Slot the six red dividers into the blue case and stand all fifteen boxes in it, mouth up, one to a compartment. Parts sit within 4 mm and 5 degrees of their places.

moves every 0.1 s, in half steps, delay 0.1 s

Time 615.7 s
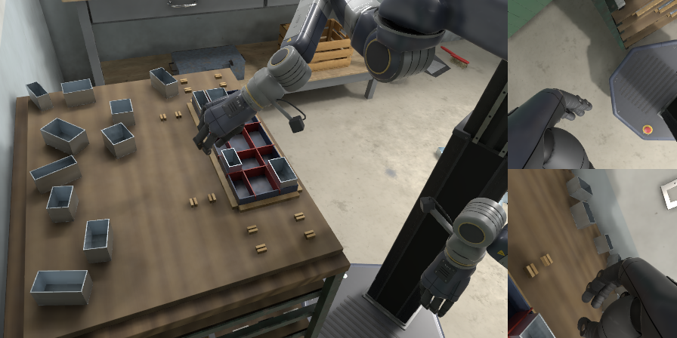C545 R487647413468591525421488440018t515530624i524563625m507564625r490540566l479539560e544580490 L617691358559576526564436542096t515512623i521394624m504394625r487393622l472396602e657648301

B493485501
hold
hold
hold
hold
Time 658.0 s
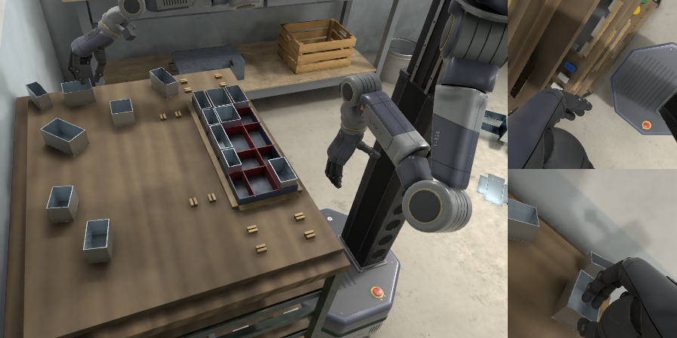C545 R397655487484599493410483459019t515530624i524563626m506563626r490540566l479539560e501605529 L578676431564576500576436513096t515512623i521394624m504394625r487393622l472396602e591632361

R503524500t500505500i500493500m500494500
R504516499t500505500i500493499m500494499
R503508500t500505500i500493500m500494500
R503502500t500505500m500495500
Rt500505500m500496500
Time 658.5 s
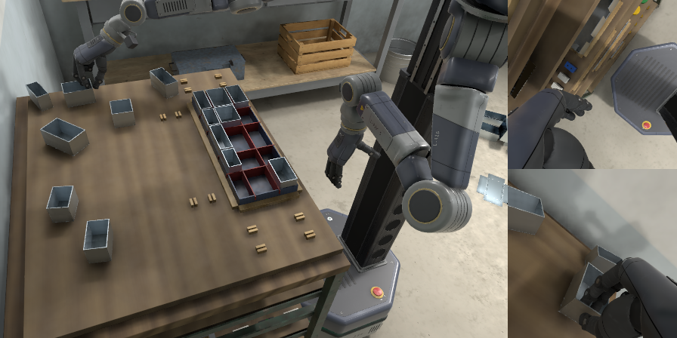C545 R397661487484599493410483459002t515537625i524553626m506554625r490540566l479539560e502608527 L578676430564576500576436513096t515512623i521394624m504394625r487393622l472396602e591632361

R503496500t500504499i499497499m500499499
R503478500t501509496i498495497m500497497r500500498l500501498e496486507
R507456499499498501500t501514494i498492497m500494496r500500497l501500497
R528440486499488501500i498493497
R553438468500476503500i498492497r500500497l501500497
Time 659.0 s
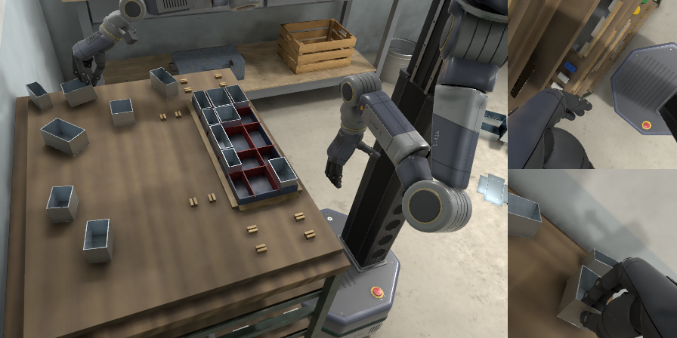C545 R397658487484598493411483459000t515539624i524551626m506553625r490540565l479539559e502606530 L578676430564576500576436513096t515512623i521394624m504394625r487393622l472396602e591632361

R575450455500470506500m499493497r500500497
R589466447500466506500l500500498e532520539
R594476444499466504500t502513495r500500497l500500498e530520532
R596482442497466506500e530524524
R594486441497466506500r500500497l500501498e528524517
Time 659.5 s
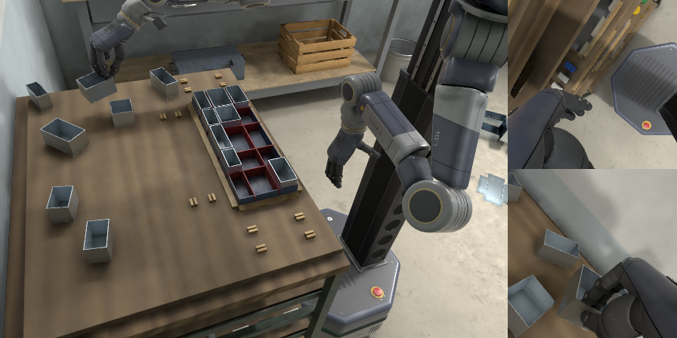C545 R417644475482598488426479436000t515540624i524551626m506552625r491540561l479539555e509610541 L578676431564576500576436513096t515512623i521394624m504394625r487393622l472396602e591632361

R596490442499466504500e524522512
R596492442497466503500e523522508
R596494442496466504500r499501498l500501499e521522504
R593496442496466504500e518520501
R593496442496466504500e514520497
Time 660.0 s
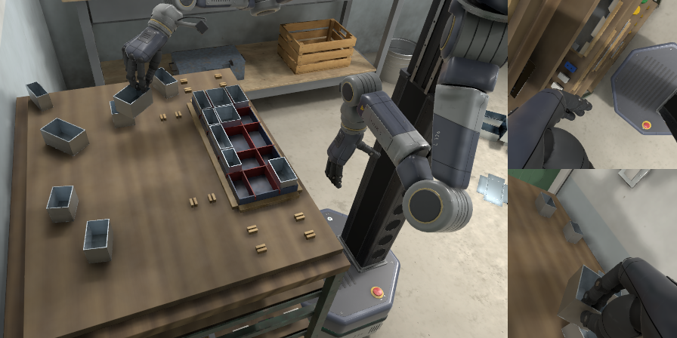C545 R443642458482596480451474417000t515540624i524551626m506552625r490540558l479540552e517616544 L578676430564576500576436513096t515512623i521394624m504394625r487393622l472396602e591632361

R594496444496466504500r500502499l500501499e513518496
R594500444496468504500e510516493
R594500444494468503500
R594500444496466501500
R593502442496466501500
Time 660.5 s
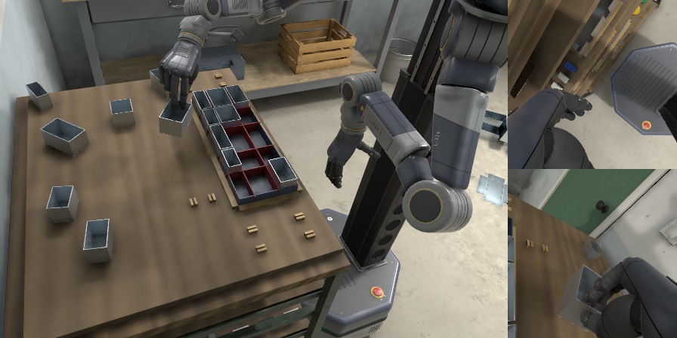C545 R469642442485595471481469407000t515540624i524551626m506552625r490543556l478542551e521621543 L578676430564576500576436513096t515512623i521394624m504394625r487393622l472396602e591632361

R591504444494468503500
R591504444494468503500e496512479
R593506445494466503500e490506476
R593508445494466503500
R590508445493468501500
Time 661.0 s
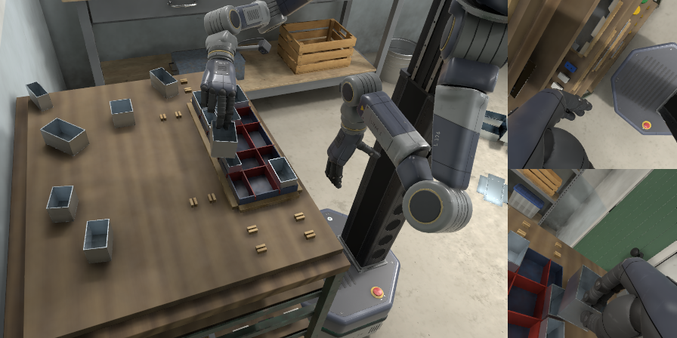C545 R494643426493593464512465407000t515540624i524551626m506552625r490543556l478542551e520625537 L578676430564576500576436513096t515512623i521394624m504394625r487393622l472396602e591632361

R577510453494472500500
R562510463497478500500
R537506480497488500500
hold
hold
